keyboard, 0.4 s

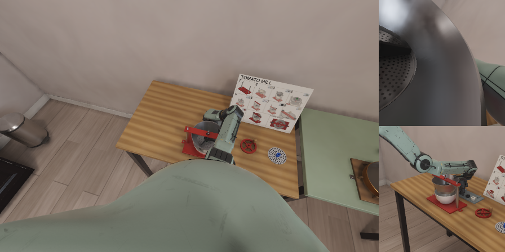R 132 914 564, 0 100 1, -74 0 67, 15, tips 20 32 149, 21 79 151, 8 52 90, -14 48 80. Camera 941, 0 85 52, 100 0 0

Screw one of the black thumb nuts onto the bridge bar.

> r30 x15 thumb 0 9 -3 index 0 -8 -4 middle -1 -1 -4 ring 0 0 -4
